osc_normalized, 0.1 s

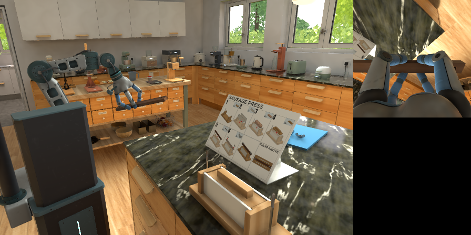R 60 -441 230, -12 -40 -91, 93 -36 4, 41, tips 0 -29 157, 29 0 157, 0 31 157, -31 0 156. Base. Camera -1016 168 553, 73 -61 -32, -65 -76 -3

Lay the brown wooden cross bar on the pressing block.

[0.000, 0.000, 0.000, 0.000, 0.000, 0.000, 0.67, 0.000, 0.000, 0.000, 0.000, 0.000, 0.000, 0.000, 0.000, 0.000, 0.000, 0.000, 0.000, -0.014, 0.000, 0.002]
